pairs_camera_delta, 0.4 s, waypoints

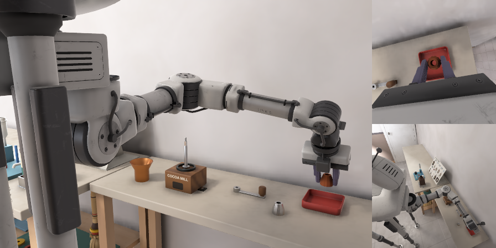R 392 153 897, 29 75 60, 84 10 -53, 33. Base. Camera 425, -1 -98 -21

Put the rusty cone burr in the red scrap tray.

position x=-1 y=+10 z=+2 rotation rx=+0.0 ry=+0.1 rz=-0.1 grip=-33 | base forward=+0 left=+0 turn_left=+0.0
